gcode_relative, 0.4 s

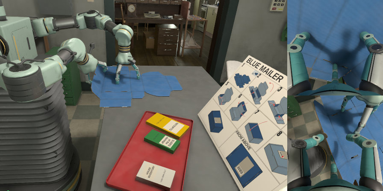R 441 -43 919, 26 68 -69, 68 -63 -37, 71, tips 0 -41 147, 36 20 146, -45 18 146. L 583 52 855, 0 0 -100, -50 -87 0, 137, tips 0 75 147, 66 -39 146, -67 -39 146. Base. Camera 583 -1014 1308, 9 88 -47, 100 -8 4

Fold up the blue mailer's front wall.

T1 G91 G1 X51.8 Y-0.2 Z-18.6 A0.0 B0.0 C0.0 S62.0
T1 M100 (middle) 5.6 1.8 -0.1
T2 G91 G1 X0.3 Y0.0 Z-0.2 A0.0 B0.0 C0.0 S134.6
T2 M100 (index) 0.6 1.2 0.2
T2 M100 (middle) 1.2 0.9 0.9
